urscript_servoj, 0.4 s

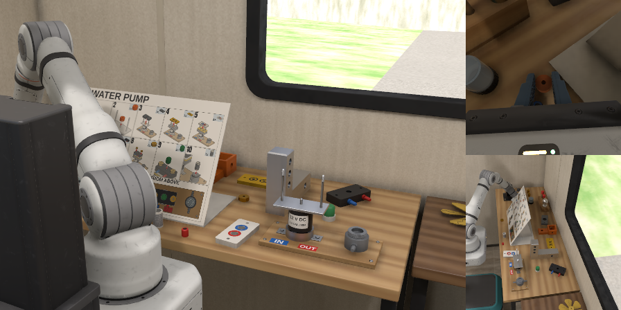R joints -61 50 86 -56 63 -52, 502 451 28, 63 -39 -67, -53 -85 0, 25. Torso joints 479. Base. Camera -619 -543 566, 85 40 -33, 43 -90 1
servoj([-1.0612, 0.8749, 1.4930, -0.9835, 1.0984, -0.9023])
rq_move(198)
set_torso([0.479])
set_base([0.000, 0.000, 0.0000])

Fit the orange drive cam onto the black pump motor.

servoj([-1.0607, 0.8029, 1.4362, -0.9758, 1.1360, -1.0088])
rq_move(224)
